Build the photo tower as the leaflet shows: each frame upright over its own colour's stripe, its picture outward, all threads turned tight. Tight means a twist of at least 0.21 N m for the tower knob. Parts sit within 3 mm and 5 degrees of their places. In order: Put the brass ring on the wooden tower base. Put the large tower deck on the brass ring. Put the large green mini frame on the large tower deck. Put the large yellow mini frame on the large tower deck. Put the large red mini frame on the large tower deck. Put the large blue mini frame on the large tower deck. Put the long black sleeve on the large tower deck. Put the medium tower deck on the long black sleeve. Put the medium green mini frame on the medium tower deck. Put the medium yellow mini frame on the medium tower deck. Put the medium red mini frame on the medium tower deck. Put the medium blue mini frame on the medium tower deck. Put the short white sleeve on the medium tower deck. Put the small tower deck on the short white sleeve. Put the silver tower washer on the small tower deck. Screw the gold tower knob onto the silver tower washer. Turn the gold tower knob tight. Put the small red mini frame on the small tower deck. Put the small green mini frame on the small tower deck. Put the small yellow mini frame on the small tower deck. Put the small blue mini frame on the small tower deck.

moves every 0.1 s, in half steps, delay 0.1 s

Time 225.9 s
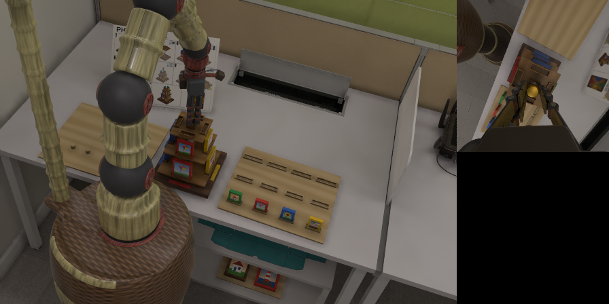C547 R501797561500600500500500600028e478650493

R503498497501626498500
R501498496503626500500
R501498496501626498500
R501498496501624498500
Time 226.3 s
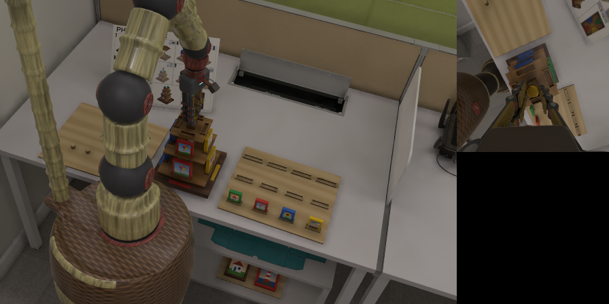C547 R501797561500600500577500564028e478650493

R501498496501624498500
R501498496501626498500
R500498494501626498500
R498498496500624497500
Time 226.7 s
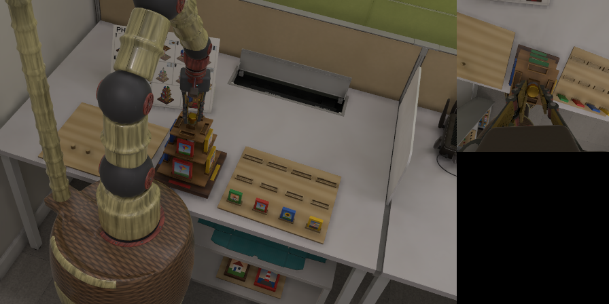C547 R501797561499600500598501482028e478650493

R498498496500624497500
R498498496500626497500
R498498496500626497500
R498498496500626500500
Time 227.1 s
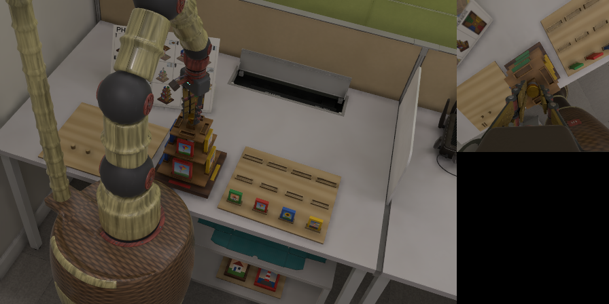C547 R501797561500600501550500413028e478650493

R498498496500626500500
R497498497500626500500
R497498497500626500500
R498498499500626500500
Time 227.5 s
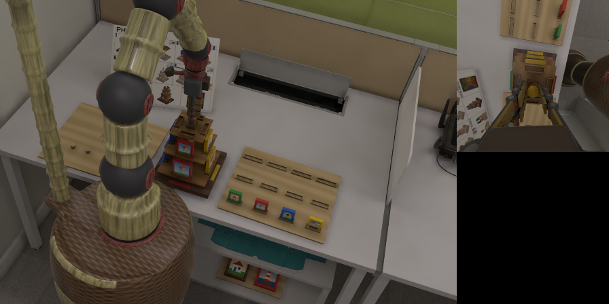C547 R501797561501600500466501406028e478650493

R498498499500626500500
R498498499500626500500
R498498499500600500500
R498498499500554500500
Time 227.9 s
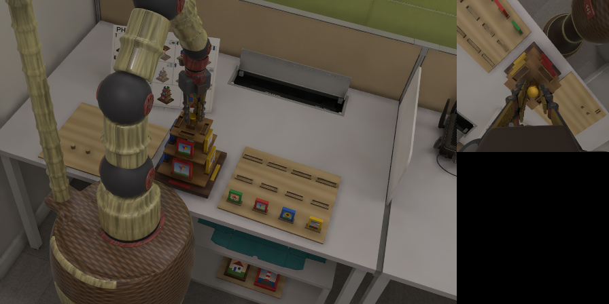C547 R501797561500600500406500465028e478650493

hold
hold
hold
R500498497502530501500
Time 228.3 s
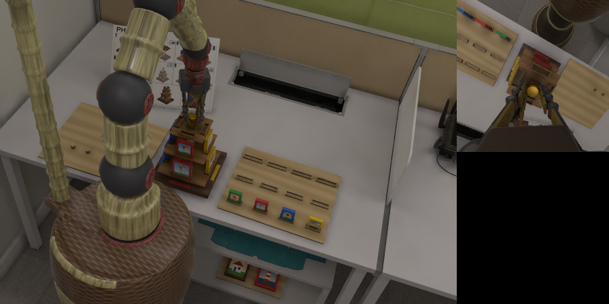C547 R501797561500600500403500477028e478651493

R500498497503554500500
R500498497501546498500
R500496497500522500500
hold
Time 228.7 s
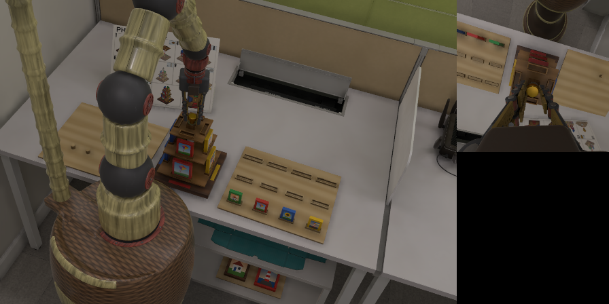C547 R501797561501600500400501502028e478650493

hold
R500496497500502500514
hold
hold
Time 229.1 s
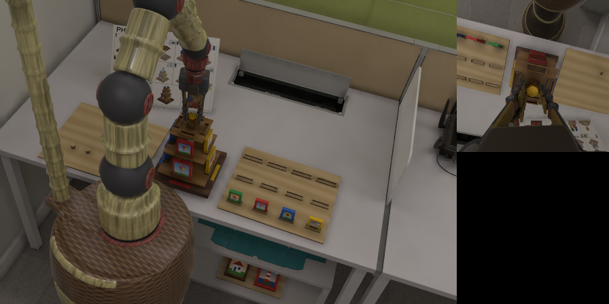C547 R501797561501600500400501503028e478650493

hold
hold
hold
hold
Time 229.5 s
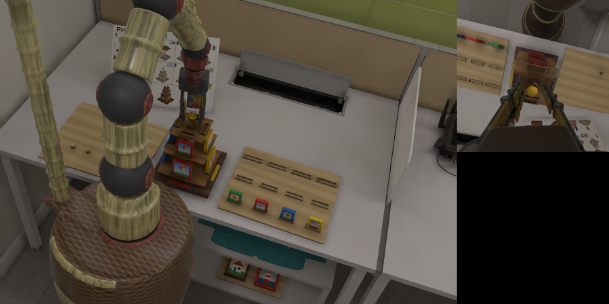C547 R501797561501600500400501504042e478650493

hold
R501474496500500500488
R501448496500496500500
R509426492502482501500
R519426484502466501500
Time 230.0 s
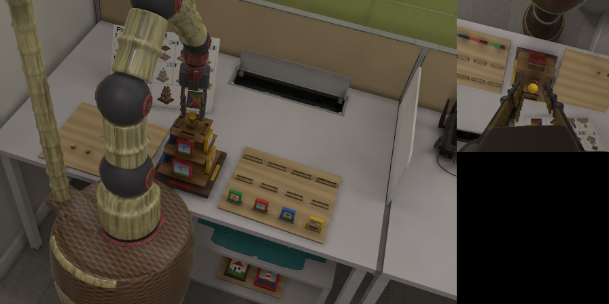C547 R501789561501600501400501499040e477647488

R529448478499448502500
R535478474499434502500
R538502474499426502500
R537510471500426500500
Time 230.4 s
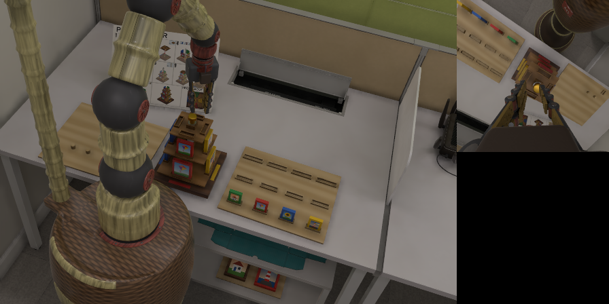C547 R508783556500600501409500458030e478645482

R536516470500426500500
R536520470501426498500
R537522471501426498500
R537522471500426500500
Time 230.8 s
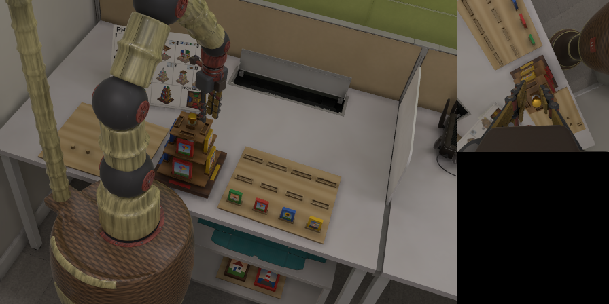C547 R515787551500600501442501419030e481646482

R539524473500426500500
R539526473500426500500
R537526471500426500500
R537526471501426498500
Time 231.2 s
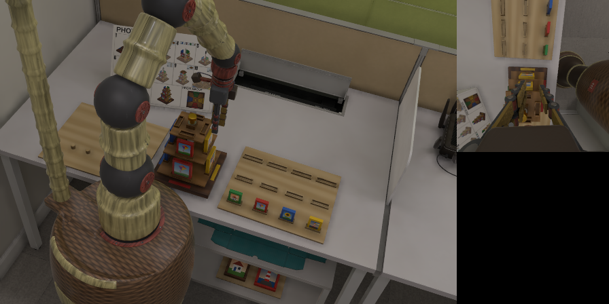C547 R523793546499600501490501401030e485648484

R537528471501426498500
R536530470501426498500
R537530471500426500500
R537530471500426500500
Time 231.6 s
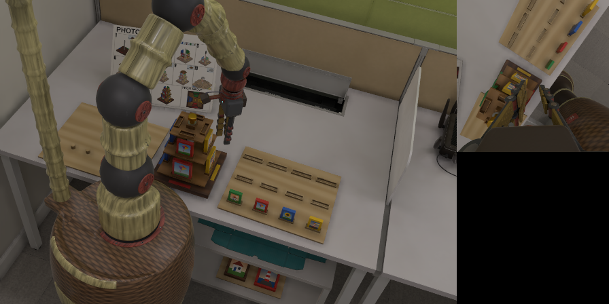C547 R530799540499600501541501409030e491650485

R539532473501426498500
R537532471501426498500
R536532473501426498500
R536530473501426498500
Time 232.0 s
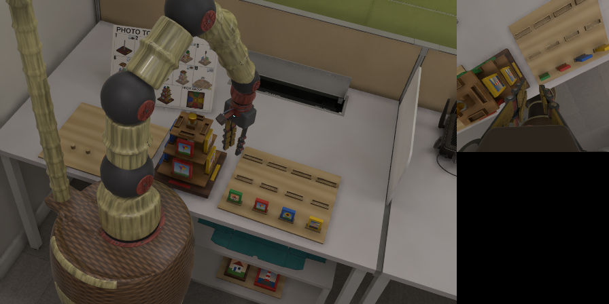C547 R538806535499600501581502441030e497654487

R537532471501426498500
R537530471501426498500
R536530473500426497500
R536532473500426497500
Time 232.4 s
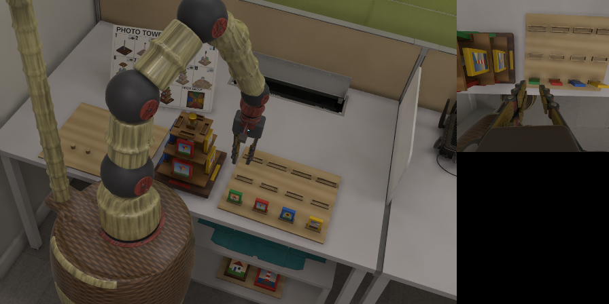C547 R546814530499600501599501489030e503658488

R536532473500426500500
R536532473500426500500
R538530474501426498500
R534532472501426498500
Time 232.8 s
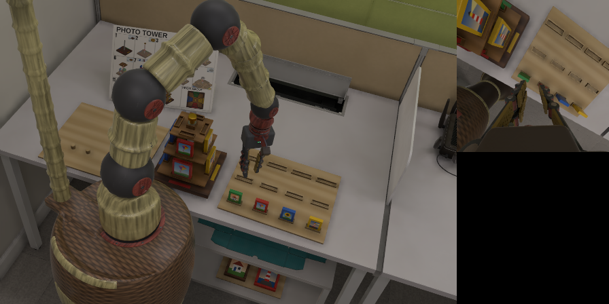C547 R553821525499600500592501540030e511663488

R536530473501426498500
R535530474501426498500
R535530474501430498500
R531532476501436498500
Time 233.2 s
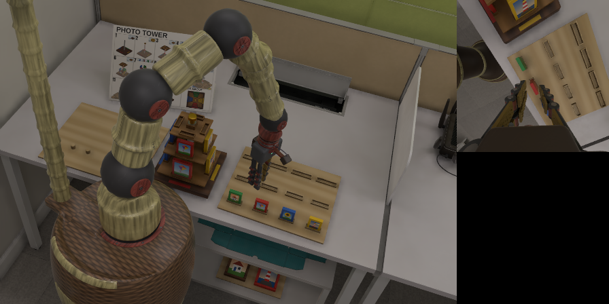C547 R561828520499600500560500580030e518668488

R525536479501446498500
R519542484501458498500
R511542491498474499500
R503536497498488499500
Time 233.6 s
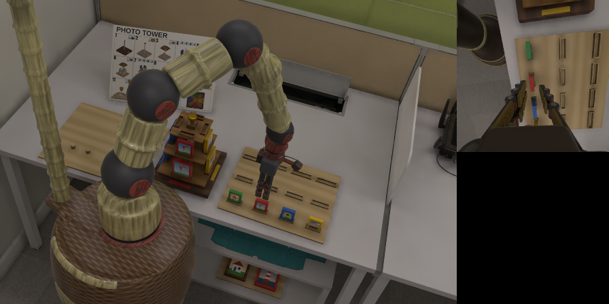C547 R565836516499600500534500594030e524674489

R500520500
hold
hold
hold
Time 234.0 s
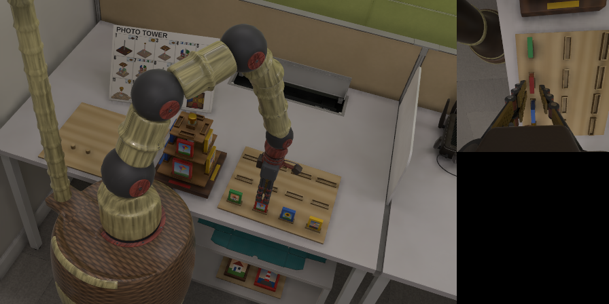C547 R565839516499600500532500595030e526676490

hold
hold
R497498500
R496498502
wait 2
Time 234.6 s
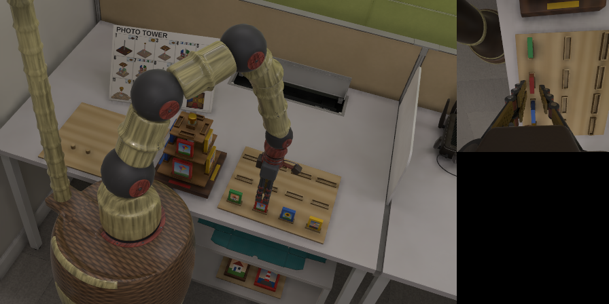C547 R565839517499600500532500595030e526677490

hold
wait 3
R495516496501500498500
R494536495
R494550495
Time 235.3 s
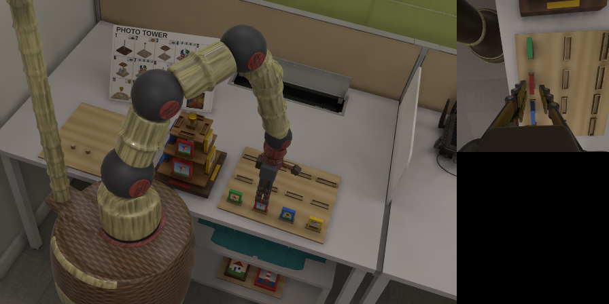C547 R565843516500600500532500595030e527679491

R498544499
R498534499
R498522499
R498510499
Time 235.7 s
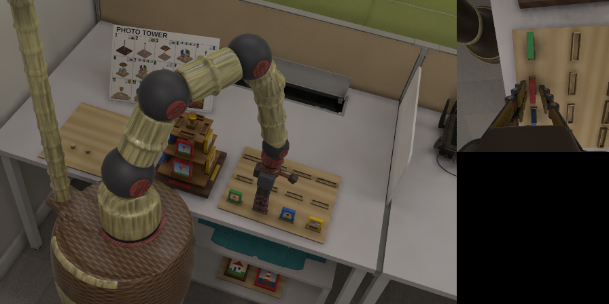C547 R565851516500600500532500595030e530685493

hold
hold
R498496499500500500470
hold
hold
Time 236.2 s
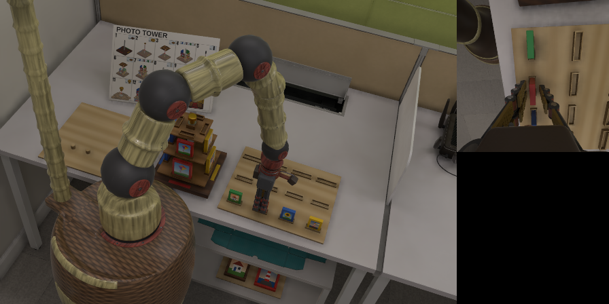C547 R565852516500600500532500595030e531686493

hold
hold
hold
hold
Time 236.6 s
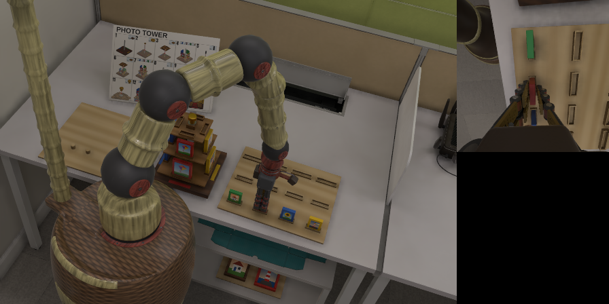C547 R565852516500600500532500595012e531686493

hold
hold
hold
hold
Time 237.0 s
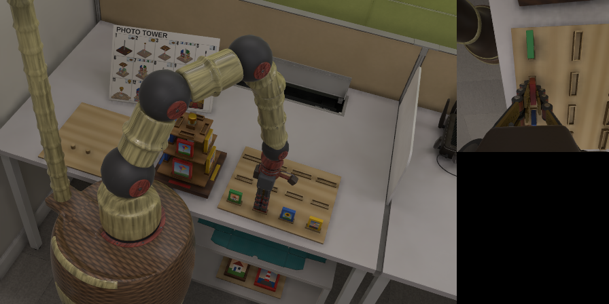C547 R565852516500600500532500595011e531686493

hold
R497476500
R496452499
R492420504
R482402506
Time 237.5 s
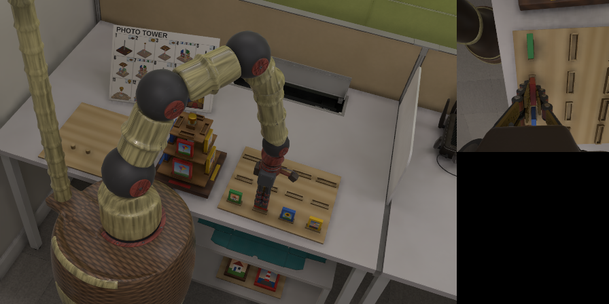C547 R564844516500600501532499595011e527679491

R465390517
R444390526
R425398536499498502500
R417404543
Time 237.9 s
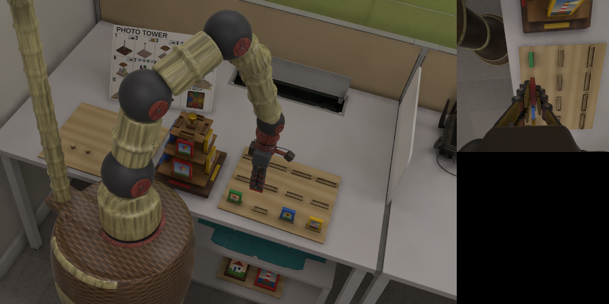C547 R555822521501600501532499595011e511663487

R411410543
R411410543
R411410543500498503500
R411410543
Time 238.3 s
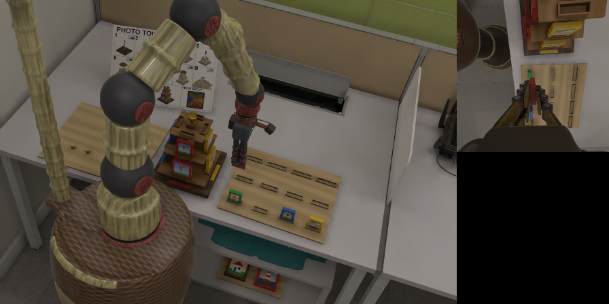C547 R537805530501600500531499595011e494652483

R411410543
R410414545499498504500
R406424546
R401440550
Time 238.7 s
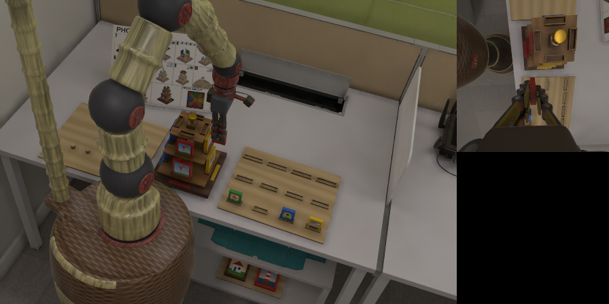C547 R519788540501600500530500595011e480644476

R400458547500498503500
R410472545
R429500534
R452526523
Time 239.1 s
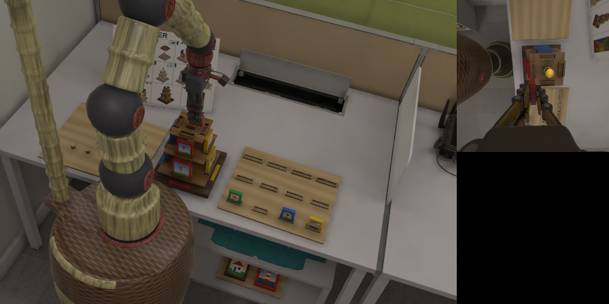C547 R500783549501600500529500596011e474643476

R474538509
R490534502
R498518499
hold
